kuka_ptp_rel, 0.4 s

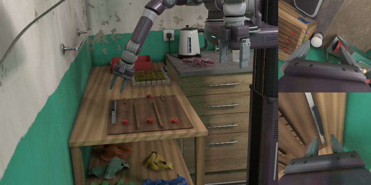R joints -27 79 0 66 128 -27 -15, 602 -5 124, 41 -20 -89, 91 -1 42, 41. L joints 63 -3 39 115 0 29 -42, 186 435 317, -1 0 -100, -35 94 0, 94. Torso joints 923. Base. Camera 560 1507 571, -4 -95 -30, -100 6 -6

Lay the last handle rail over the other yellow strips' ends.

R: PTP_REL {A1 -2.07, A2 12.37, A3 -4.20, A4 -14.51, A5 6.10, A6 -5.07, A7 -6.13}
L: PTP_REL {A1 0.02, A2 -0.08, A3 0.02, A4 0.10, A5 0.01, A6 -0.06, A7 -0.03}
